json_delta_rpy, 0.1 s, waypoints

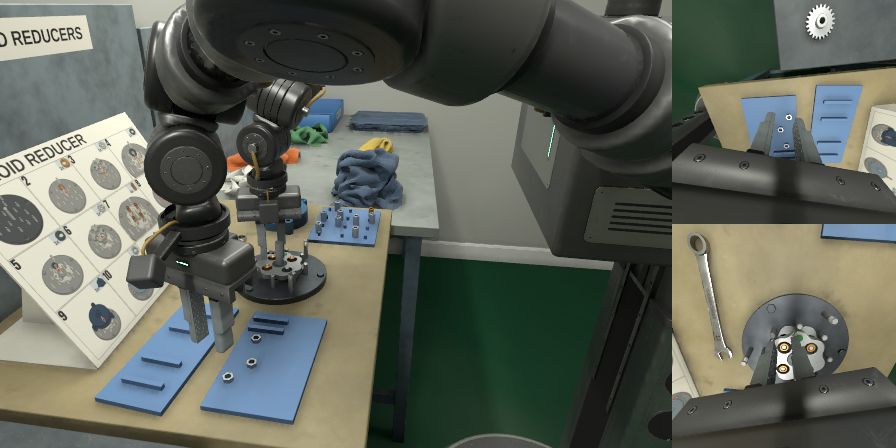R 559 3 895, 0 0 -100, -95 -30 0, 21. L 520 330 967, 0 0 -100, 96 -29 0, 26. Base. Camera 300 713 1306, 17 -89 -43, -98 -19 0

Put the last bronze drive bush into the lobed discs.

{"right": {"position": {"x": 0.3, "y": -6.0, "z": 10.6}, "rotation": {"roll": 0.4, "pitch": -0.2, "yaw": -0.1}, "grip": 0.22}, "left": {"position": {"x": 0.1, "y": -0.5, "z": 0.5}, "rotation": {"roll": 0.0, "pitch": 0.0, "yaw": 0.7}}}
